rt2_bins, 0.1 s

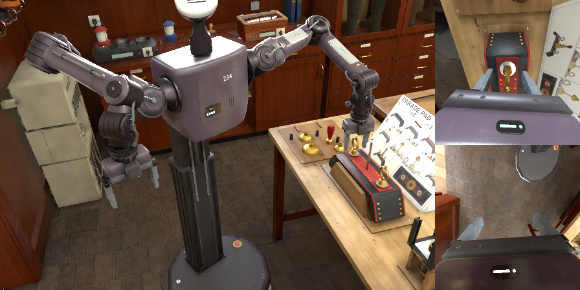R 284 -393 408, 0 0 -100, 0 100 0, 110. L 321 510 155, 0 0 -100, 51 86 0, 64. Base. Camera 1049 -622 1061, -69 45 -57, 59 81 -7

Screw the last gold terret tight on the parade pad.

0 128 128 128 128 128 128 0 128 128 128 128 128 128 200 128 128 128
